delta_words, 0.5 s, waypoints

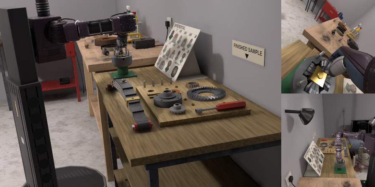R -146 379 2001, 0 100 -1, -23 0 97, 3, tips 13 29 104, 13 50 105, 6 38 52, -9 36 47, -18 35 43. Base. Camera 514, -2 31 95, 100 7 0

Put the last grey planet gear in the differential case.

R up 1 tipaway 0 open 6t500496500i500504500m500500500r500499501l500499500
